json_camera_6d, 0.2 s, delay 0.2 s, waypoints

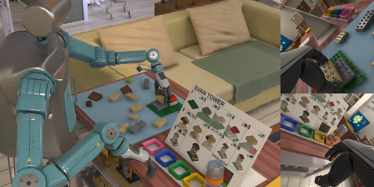R -8 282 1317, -1 87 50, 100 -4 7, 57, tips 15 10 124, 21 83 125, 4 83 125. L 111 24 1938, 0 87 50, -57 -41 71, 58, tips 15 -10 124, 21 -83 125, 5 -84 125. Base. Camera 1852, 1 -87 -50
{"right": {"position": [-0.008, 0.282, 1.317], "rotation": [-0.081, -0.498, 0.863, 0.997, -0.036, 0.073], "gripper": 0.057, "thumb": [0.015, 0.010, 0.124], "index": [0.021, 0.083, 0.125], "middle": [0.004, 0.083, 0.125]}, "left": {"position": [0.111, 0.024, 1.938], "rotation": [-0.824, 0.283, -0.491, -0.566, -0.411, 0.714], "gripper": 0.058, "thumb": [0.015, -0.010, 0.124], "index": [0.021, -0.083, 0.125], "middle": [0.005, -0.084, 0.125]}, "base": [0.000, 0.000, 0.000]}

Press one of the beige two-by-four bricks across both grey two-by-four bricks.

{"right": {"position": [-0.008, 0.283, 1.316], "rotation": [-0.080, -0.502, 0.861, 0.997, -0.035, 0.072], "gripper": 0.058, "thumb": [0.015, 0.010, 0.124], "index": [0.021, 0.083, 0.125], "middle": [0.004, 0.083, 0.125]}, "left": {"position": [0.111, 0.030, 1.942], "rotation": [-0.825, 0.285, -0.489, -0.565, -0.409, 0.716], "gripper": 0.044, "thumb": [0.017, -0.037, 0.120], "index": [0.021, -0.066, 0.124], "middle": [0.004, -0.075, 0.124]}, "base": [0.000, 0.000, 0.000]}
